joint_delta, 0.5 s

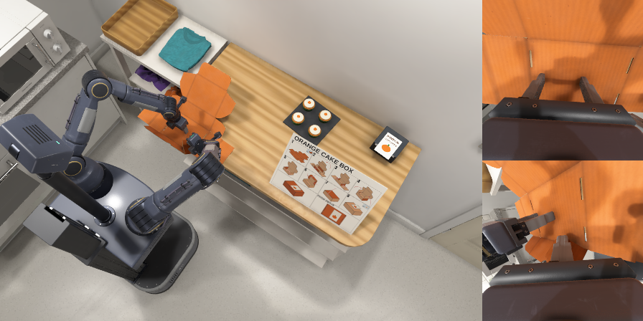R joints 16 43 11 110 38 30 -34, 454 -81 42, 11 70 -71, -11 -70 -71, 0. L joints -17 55 7 91 -40 43 50, 500 18 15, 10 0 -100, -4 -100 0, 68. Torso joints 571. Base. Camera -43 -704 1671, 31 21 -93, 55 -83 0

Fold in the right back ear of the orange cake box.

R545575439210402788527500 L501504499501500497501501 B500500500
